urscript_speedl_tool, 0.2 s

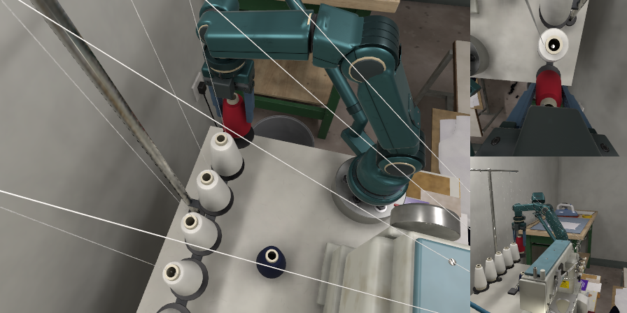R -45 493 355, 0 100 0, -96 0 29, 52. Camera 1424, -8 89 46, 100 9 0

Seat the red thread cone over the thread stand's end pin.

speedl(in_tool([0.002, -0.002, 0.060, 0.00, 0.00, 0.00]), a=5)
rq_move(121)
